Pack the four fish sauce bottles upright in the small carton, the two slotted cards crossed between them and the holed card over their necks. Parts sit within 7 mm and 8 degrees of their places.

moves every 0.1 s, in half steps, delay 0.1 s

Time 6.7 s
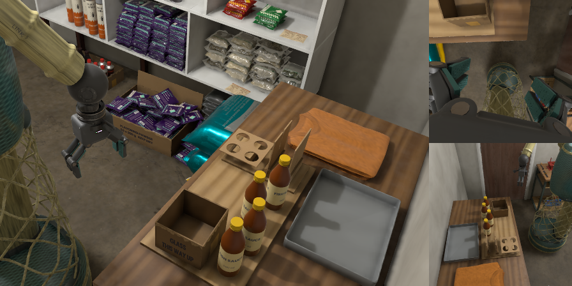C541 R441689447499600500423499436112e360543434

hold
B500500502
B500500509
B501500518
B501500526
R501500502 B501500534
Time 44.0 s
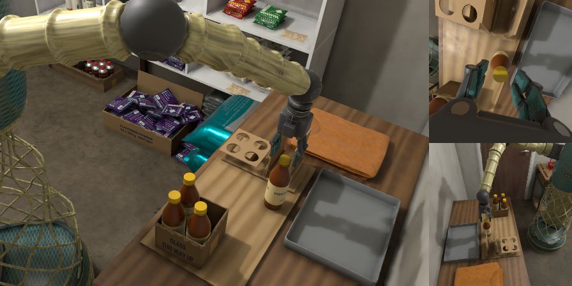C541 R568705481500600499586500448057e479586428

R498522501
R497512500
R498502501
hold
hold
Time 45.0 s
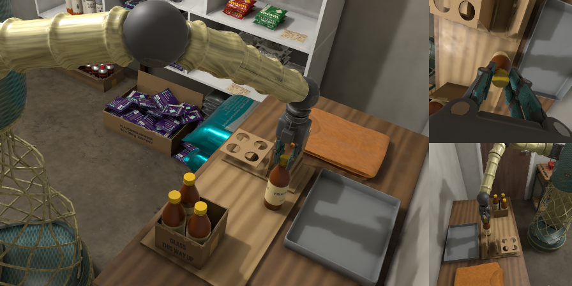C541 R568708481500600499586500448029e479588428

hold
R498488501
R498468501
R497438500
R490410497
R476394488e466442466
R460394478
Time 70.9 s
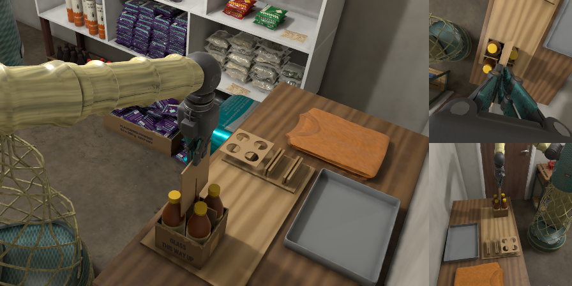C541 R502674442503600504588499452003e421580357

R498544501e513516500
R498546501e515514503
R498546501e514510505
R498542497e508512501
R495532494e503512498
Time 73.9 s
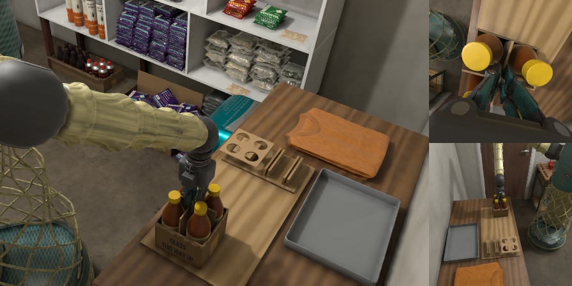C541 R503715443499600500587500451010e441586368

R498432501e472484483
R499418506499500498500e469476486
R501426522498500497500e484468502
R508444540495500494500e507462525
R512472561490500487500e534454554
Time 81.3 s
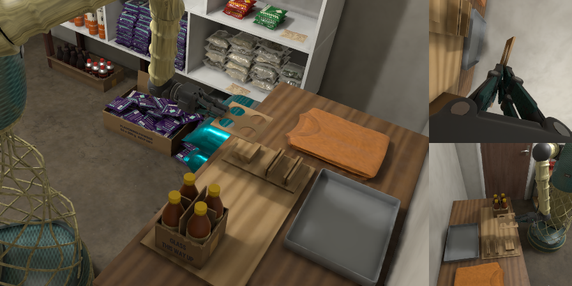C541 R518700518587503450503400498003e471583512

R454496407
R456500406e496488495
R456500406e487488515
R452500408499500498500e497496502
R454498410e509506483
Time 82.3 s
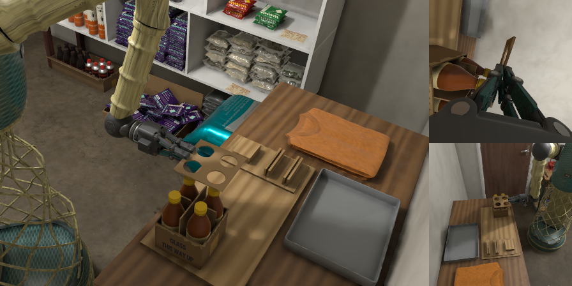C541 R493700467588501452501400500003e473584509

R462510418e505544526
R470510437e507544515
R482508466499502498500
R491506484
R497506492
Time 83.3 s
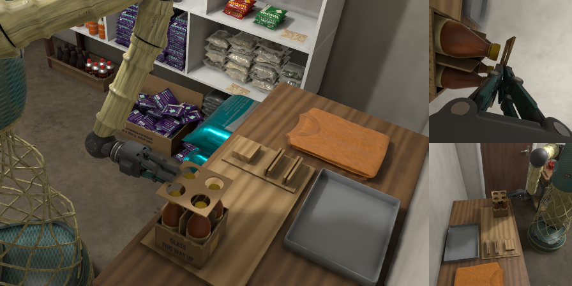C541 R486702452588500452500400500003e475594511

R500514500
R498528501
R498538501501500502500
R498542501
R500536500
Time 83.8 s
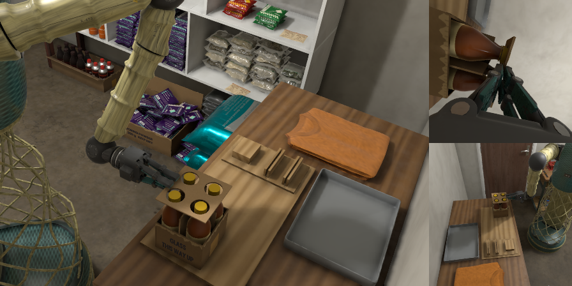C541 R486710452588500452500400500003e477602511

R498530501501498502500
R498522501e507524492
R498516501
hold
hold
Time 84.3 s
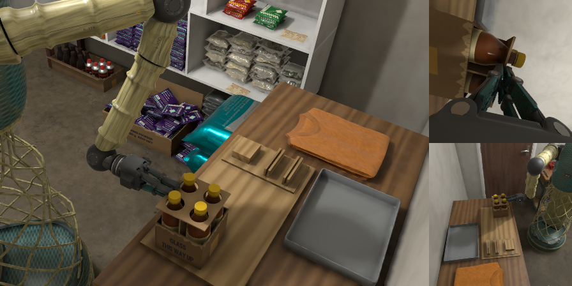C541 R486716452588501453501400499003e479607511

hold
R500500500
R500500500500500500518
hold
hold
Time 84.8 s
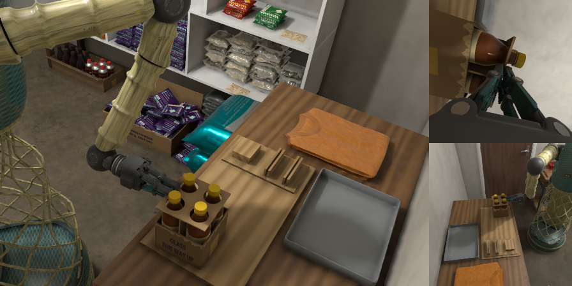C541 R486716453588501453501400499019e479607511

hold
R497500502
R483500508
R463498518
R440492531
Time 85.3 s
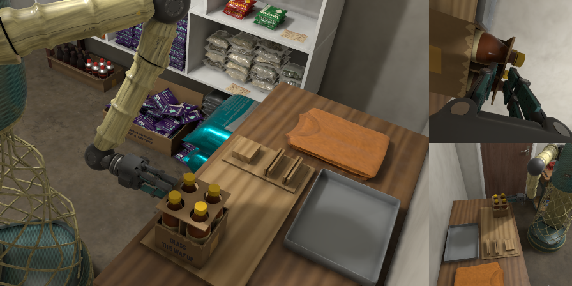C541 R482716455588501453501400499024e478609512

R423486541
R418480545e488518527
R422478542e487514530
R440482531e475512549
R460488520e466510561
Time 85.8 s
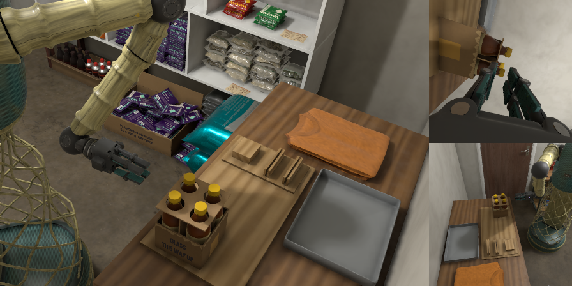C541 R462711465588502453501400499024e474612522

R480494513e477502543
hold
R500500497
hold
hold
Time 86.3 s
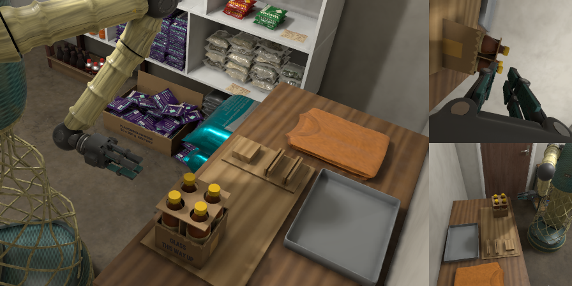C541 R459710466588501453501400499024e471613528

hold
hold
hold
hold
hold
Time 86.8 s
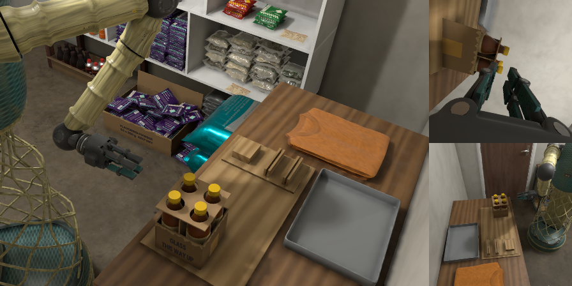C541 R459710467588501453501400499024e471613528

hold
hold
hold
hold
hold
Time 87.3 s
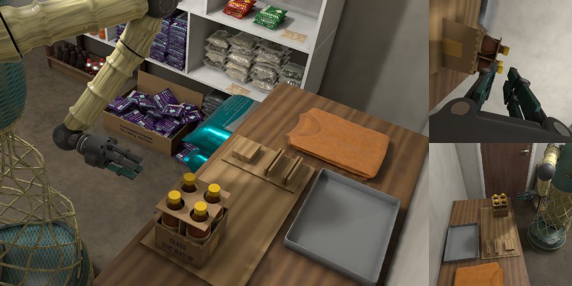C541 R459710467588501453501400499024e471613528

hold
hold
hold
hold
hold
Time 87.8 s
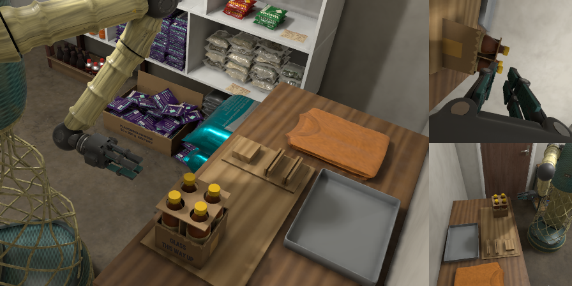C541 R459710467588501453501400499024e471613528

done
